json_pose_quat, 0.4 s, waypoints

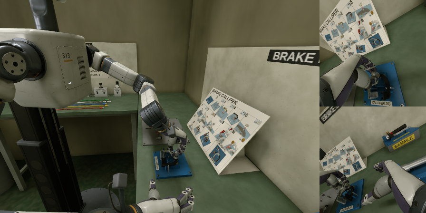R 538 -264 84, 18 91 -36, 98 -20 0, 96, tips 15 -12 123, 21 106 124, 4 106 125, -13 107 122, -28 104 102. L 562 -82 68, 0 -1 -100, -85 -52 1, 16, tips 15 -31 124, 24 -62 126, 6 -62 126, -10 -40 66, -21 -39 60. Base. Camera 520 -575 474, -6 93 -37, 100 8 2
{"right": {"position": [0.538, -0.264, 0.084], "rotation": [0.357, -0.638, -0.524, -0.436], "gripper": 0.096, "thumb": [0.015, -0.012, 0.123], "index": [0.021, 0.106, 0.124], "middle": [0.004, 0.106, 0.125], "ring": [-0.013, 0.107, 0.122], "little": [-0.028, 0.104, 0.102]}, "left": {"position": [0.562, -0.082, 0.068], "rotation": [0.005, 0.872, -0.489, 0.004], "gripper": 0.016, "thumb": [0.015, -0.031, 0.124], "index": [0.024, -0.062, 0.126], "middle": [0.006, -0.062, 0.126], "ring": [-0.010, -0.040, 0.066], "little": [-0.021, -0.039, 0.060]}, "base": [0.000, 0.000, 0.000]}

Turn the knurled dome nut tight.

{"left": {"position": [0.561, -0.083, 0.068], "rotation": [0.000, 0.892, -0.453, 0.001], "gripper": 0.000, "thumb": [0.016, -0.040, 0.122], "index": [0.023, -0.056, 0.124], "middle": [0.006, -0.056, 0.123], "ring": [-0.010, -0.040, 0.063], "little": [-0.021, -0.039, 0.058]}}
